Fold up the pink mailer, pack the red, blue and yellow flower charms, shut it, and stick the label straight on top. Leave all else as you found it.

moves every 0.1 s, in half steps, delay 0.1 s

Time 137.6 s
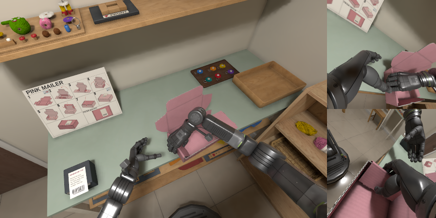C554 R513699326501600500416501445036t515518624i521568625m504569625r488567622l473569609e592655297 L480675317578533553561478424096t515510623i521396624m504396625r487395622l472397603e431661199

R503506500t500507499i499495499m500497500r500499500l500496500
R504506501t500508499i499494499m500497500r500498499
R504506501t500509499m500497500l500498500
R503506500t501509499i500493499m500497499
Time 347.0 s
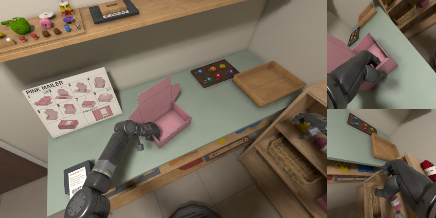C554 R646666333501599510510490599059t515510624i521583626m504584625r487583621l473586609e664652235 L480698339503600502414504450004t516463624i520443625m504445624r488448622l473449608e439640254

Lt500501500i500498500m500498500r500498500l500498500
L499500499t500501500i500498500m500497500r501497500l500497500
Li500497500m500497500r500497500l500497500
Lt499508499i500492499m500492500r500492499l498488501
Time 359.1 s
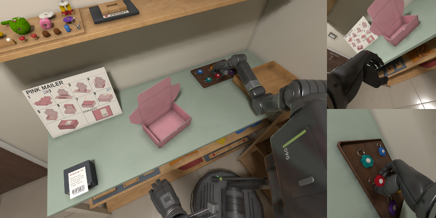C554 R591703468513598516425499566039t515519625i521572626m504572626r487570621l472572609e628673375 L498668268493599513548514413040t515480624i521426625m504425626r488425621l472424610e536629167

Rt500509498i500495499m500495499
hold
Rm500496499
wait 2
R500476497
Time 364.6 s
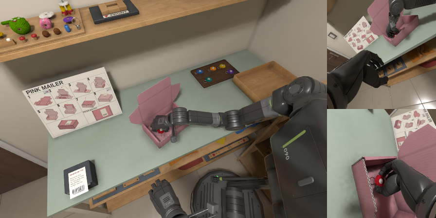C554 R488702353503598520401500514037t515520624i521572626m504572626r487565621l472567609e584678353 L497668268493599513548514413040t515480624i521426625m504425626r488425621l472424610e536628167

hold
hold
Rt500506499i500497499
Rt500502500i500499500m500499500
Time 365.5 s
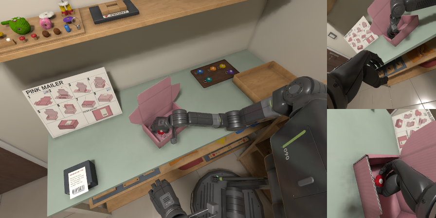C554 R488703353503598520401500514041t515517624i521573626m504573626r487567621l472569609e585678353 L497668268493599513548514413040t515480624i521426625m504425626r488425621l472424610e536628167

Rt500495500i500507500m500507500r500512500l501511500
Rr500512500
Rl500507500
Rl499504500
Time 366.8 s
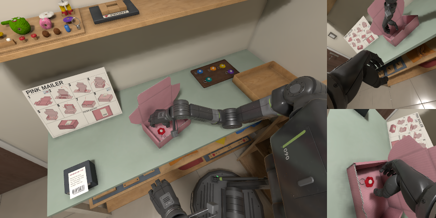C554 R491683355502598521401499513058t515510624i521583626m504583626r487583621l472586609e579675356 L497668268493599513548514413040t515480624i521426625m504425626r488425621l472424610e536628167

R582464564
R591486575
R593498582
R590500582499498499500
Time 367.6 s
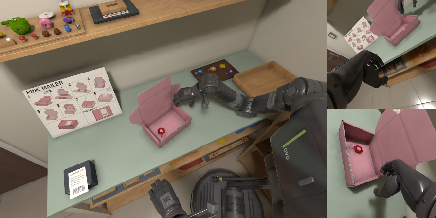C554 R524678383502598521400500510058t515510624i521583626m504583626r487583621l472586609e608676372 L498668268493599513548514413040t515480624i521426625m504425626r488425621l472424610e536628167

R589502584
R584502585
R577502590500504500500e567488502
R569504596500506500500e550488500
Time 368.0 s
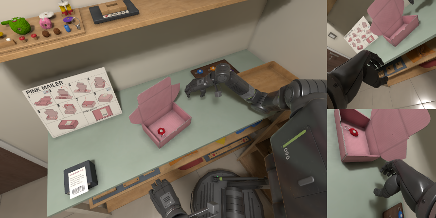C554 R541679400502598521400500510058t515510624i521583626m504583626r487583621l472586609e626672376 L498668268493599513548514413040t515480624i521426625m504425626r488425621l472424610e536628167

R559508600500508500500
R551510606501508499500
R543512609501508499500
R537512612501506499500
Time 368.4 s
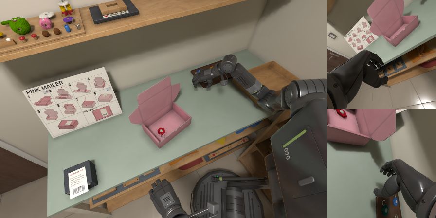C554 R554681424503598520401500515058t515510624i521583626m504583626r487583621l472586609e636669378 L498668268493599513548514413040t515480624i521426625m504425626r488425621l472424610e536628167

R527512614500506500500
R522512614500506500500
R516514614500506500500
R512514613503506500500
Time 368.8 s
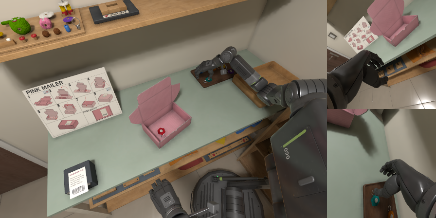C554 R559684448504598519402500519058t515510624i521583626m504583626r487583621l472586609e633663386 L498668268493599513548514413040t515480624i521426625m504425626r488425621l472424610e536628167

R509516616503506500500
R505516614503506500500
R499516615503506500500
R496514606503506500500
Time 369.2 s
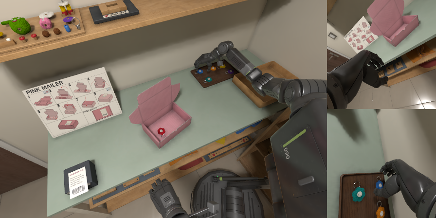C554 R561688472505598519403500523058t515510624i521583626m504583626r487583621l472586609e624653396 L498668268493599512548514413040t515480624i521426625m504425626r488425621l472424610e536628167

R498508569
hold
hold
R498496496
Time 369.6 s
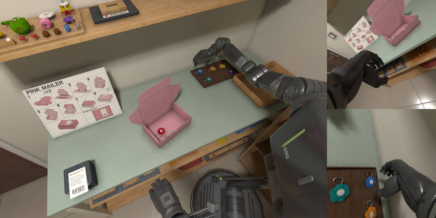C554 R561689481505598520403500525058t515510624i521583626m504583626r487583621l472586609e619648401 L498668269493599512548514413040t515480624i521426625m504425626r488425621l472424610e536628167

R500498497500500500500
hold
R499498499
R500512497506496500500t500503500i500499500m500499500r500498500l500498500
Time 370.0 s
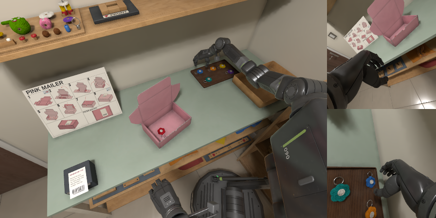C554 R561689481505598520403500525058t515510624i521583626m504583626r487583621l472586609e619648400 L498668268493599512548514413040t515480624i521426625m504425626r488425621l472424610e536628167

R501540493517488497500t501508500i500496500m500498500
R503556491518486495500t500503500i500499500m500499500
R501548493511490497500t500499500
R500532497506496500500i500501500
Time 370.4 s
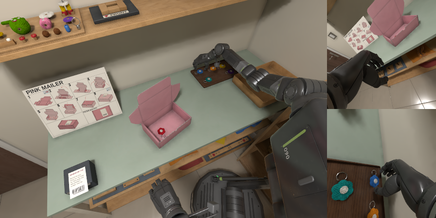C554 R561698481505595529402500518052t515515624i521581626m504582626r487582621l472584609e620653397 L498668268493599512548514413040t515480624i521426625m504425626r488425621l472424610e536628167

R500528497
R499522499
hold
hold
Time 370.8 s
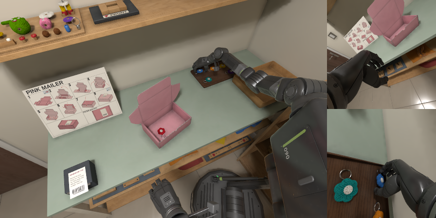C554 R561702481505595530401500517054t515513624i521581625m504582626r487582621l472584609e619654397 L498668268493599512548514413040t515480624i521426625m504425626r488425621l472424610e536628167

hold
hold
Rt500506500i500494500m500494500r500494500l500495500
Rt500511500i500489500m500488500r500489500l500490500
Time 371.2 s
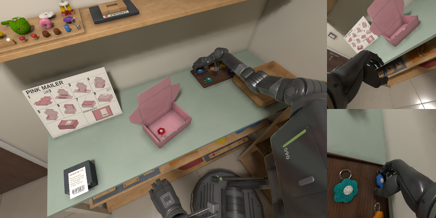C554 R561702481505595530401499517054t515513624i521581625m504582626r487581621l472584609e619654397 L498668268493599512548514413040t515480624i521426625m504425626r488425621l472424610e536628167

Rt500512500i500488500m500487500r500488500l500489500
Rt500501500i500499500m500499500r500494500l500494500
Rt500505499i500498499m500501499l500497500
Rt501511497i500496498m500500498
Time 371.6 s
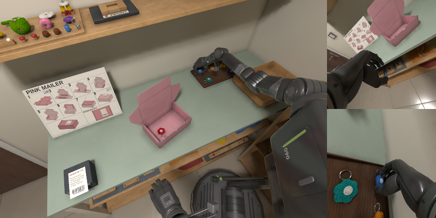C554 R561702480505595530401499517039t515520625i521574626m504573626r487570621l473572609e619654397 L498668268493599513548514413040t515480624i521426625m504425626r488425621l472424610e536628167

Rt501513497i500493499m500498499
hold
Rt501512498i500491499m501496500r500498500l500498500
Rt501512498m501495499
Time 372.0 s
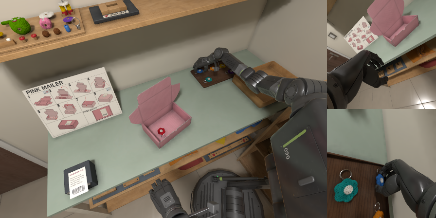C554 R561702480505595530401499517036t515522624i521574625m504573625r487569622l473571609e619654397 L498668268493599513548514413040t515480624i521426625m504425626r488425621l472424610e536628167

Rr500498500l500498500
hold
hold
R500472497
R501444496
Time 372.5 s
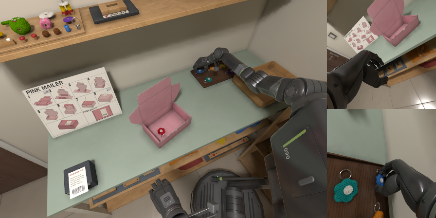C554 R561702480505595530401499517036t515522624i521573625m504573625r487567621l473569609e619654397 L498668268493599512548514413040t515480624i521426625m504425626r488425621l472424610e536628167

R498424484501498499500
R498428465e527504495
R494442434500496500500
R492458404
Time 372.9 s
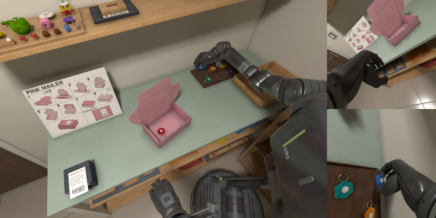C554 R560689476505595531401500516036t515522624i521573625m504573625r487567621l473569609e623653397 L498668268493599512548514413040t515480624i521426625m504425626r488425621l472424610e536628167

R490470389499498499500
R485476384499498499500
R481482386
R480484387499496499500
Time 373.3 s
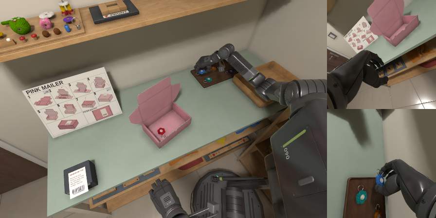C554 R557683451504595531401500514036t515522624i521573625m504573625r487567621l473569609e633662387 L498668268493599513548514413040t515480624i521426625m504425626r488425621l472424610e536629167

R477486385
R474486385e506530462
R470488386499498501500
R466488388
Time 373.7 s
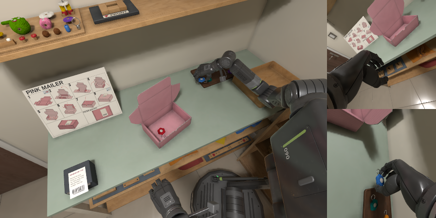C554 R553681431504595531401500513036t515522624i521573625m504573625r487567621l473569609e636666381 L498668268493599512548514413040t515480624i521426625m504425626r488425621l472424610e536629167

R463490391499496499500
R457492391
R449492397
R441494400499498501500
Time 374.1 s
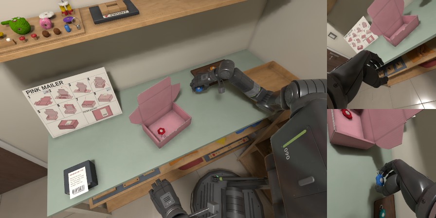C554 R546679409504595531401500511036t515522624i521573625m504573625r487567621l473569609e633670376 L498668268493599512548514413040t515480624i521426625m504425626r488425621l472424610e536628167

R430494409e430520489
R421496414e415520488
R414496419500502500500e403516486
R413496420t502513497m500494498e402512479
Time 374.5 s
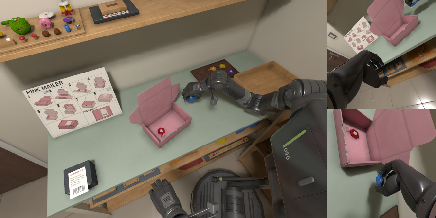C554 R531678391503595531401500510036t515522624i521573625m504573625r487567621l473569609e620674374 L498668268493599512548514413040t515480624i521426625m504425626r488425621l472424610e536629167

R412496422500502500500
R414498425500502500500
R414498425499504501500
R420498427
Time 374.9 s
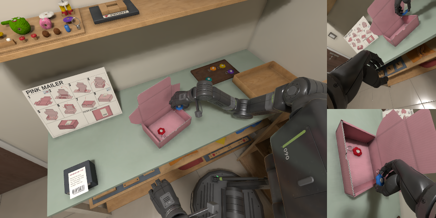C554 R511678373504595531401500513036t516522624i521573625m504573625r487567621l473569609e595676367 L498668268493599512548514413040t515480624i521426625m504425626r488425621l472424610e536629167

R448496453
R480498481500500500500
hold
hold
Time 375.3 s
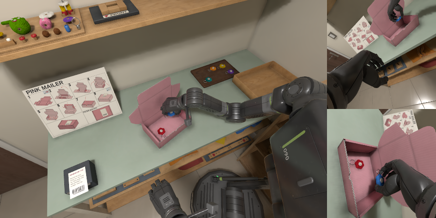C554 R504678367505595531401500514036t516522624i521573625m504573625r487567621l473569609e588676363 L497668268493599513548514413040t515480624i521426625m504425626r488425621l472424610e536629167

hold
R481524491499510501500
R463552481500518500500
R467576483500516500500
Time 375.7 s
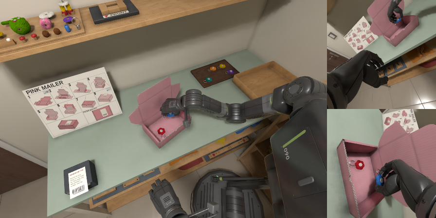C554 R502681366505595530402500518036t516522624i521573625m504573625r487567621l473569609e588676362 L498668268493599513548514413040t515480624i521426625m504425626r488425621l472424610e536629167

R486582492501510501500
R499578499
R503564500500502500500
R503548503
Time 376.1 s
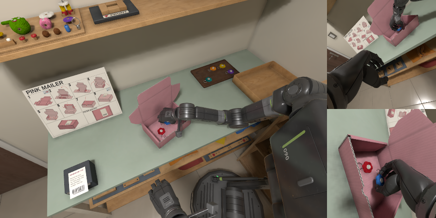C554 R498698364508595530403500524036t516522624i521573625m504573625r487567621l473569609e590679356 L497668268493599513548514413040t515480624i521426625m504425626r488425621l472424610e536629167

R501536501
R501518501
hold
hold
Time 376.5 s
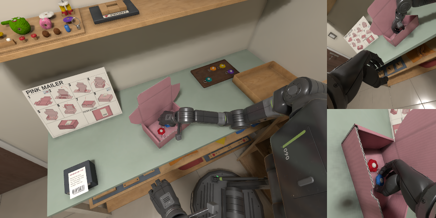C554 R498703364508595530403500524036t516522624i521573625m504572625r487567621l473569609e592680356 L498668268493599513548514413040t515480624i521426625m504425626r488425621l472424610e536629167

Rt500506499i500496499m500497499
Rt499500500i500499500m500499500
Rt500499500i500501500m500501500r500501500l500501500
Rt500499500i500502500m500502500r500502500l500502500
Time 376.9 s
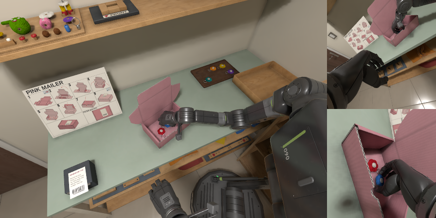C554 R498703364507595530403500524038t516521624i521574625m504573625r487567621l473569609e592680356 L497668268493599513548514413040t515480624i521426625m504425626r488425621l472424610e536629167

Rt500498500i500502500m500503500r500503500l500503500
Rt500497500i500503500m500503500r500504500l500504500
Rt500493500i500508500m500507500r500512500l500512500
Ri500509500r500511500l500511500
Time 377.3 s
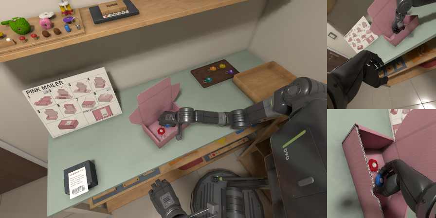C554 R499703364508595530403500524043t516518624i521576625m504576625r487572622l473574610e592680356 L498668268493599513548514413040t515480624i521426625m504425626r488425621l472424610e536629167

Rt499495500i500508500
hold
hold
hold
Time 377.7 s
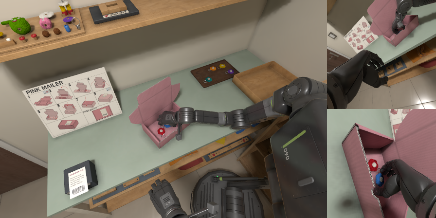C554 R499703364508595530403500524056t515512624i521585625m504581625r487581621l473583610e592680356 L498668268493599513548514413040t515480624i521426625m504425626r488425621l472424610e536629167

Ri499500500
hold
Ri500499500
Ri500498500
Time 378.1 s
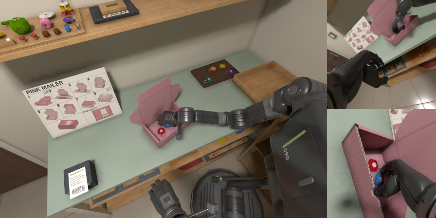C554 R499703364508595530403500524056t515512624i520585625m504581625r487581621l473583610e592680356 L497668268493599513548514413040t515480624i521426625m504425626r488425621l472424610e536629167

hold
Ri500498500
R501494499t500497500i500502500m500503500r500504500l500504500
R501470499t500496500i500503500m500504500l500503500
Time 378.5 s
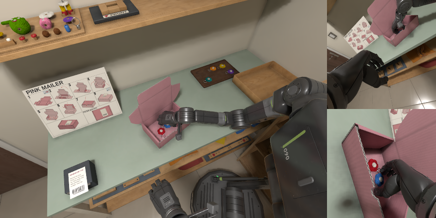C554 R498703364508595530403500524055t515512624i521583625m504581625r487582621l473584610e592680356 L497668268493599513548514413040t515480624i521426625m504425626r488425621l472424610e536629167

R500440500l500503500
R500410503i500501500
R506398505500496500500
R530406520500490500500
